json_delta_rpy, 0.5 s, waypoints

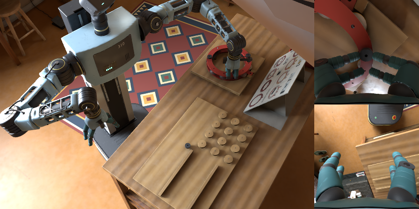R 355 -240 214, 0 0 -100, 0 100 0, 112, tips 19 -66 131, 19 66 131, -19 66 131, -19 -66 131. L 407 486 54, 0 1 -100, 74 -67 -1, 21, tips 19 18 108, 19 -19 108, -19 -13 106, -19 13 106. Base. Camera 1030 -386 1248, -49 32 -81, 62 78 -7

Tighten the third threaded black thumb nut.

{"right": {"position": {"x": 0.0, "y": -0.2, "z": -0.1}, "rotation": {"roll": 0.1, "pitch": -0.1, "yaw": 0.0}, "thumb": {"thumb_x": 0.0, "thumb_y": 0.1, "thumb_z": 0.0}, "ring": {"ring_x": 0.0, "ring_y": 0.1, "ring_z": 0.0}}, "left": {"position": {"x": -3.3, "y": 23.6, "z": 0.4}, "rotation": {"roll": -0.3, "pitch": 0.1, "yaw": -78.1}, "grip": 0.16, "thumb": {"thumb_x": 0.0, "thumb_y": -1.5, "thumb_z": 0.3}, "index": {"index_x": 0.0, "index_y": 2.3, "index_z": -0.7}, "middle": {"middle_x": 0.0, "middle_y": -2.6, "middle_z": 2.6}, "ring": {"ring_x": 0.0, "ring_y": 2.4, "ring_z": 2.2}}, "base": {"forward": -0.1, "left": -0.1, "turn_left": 0.0}}
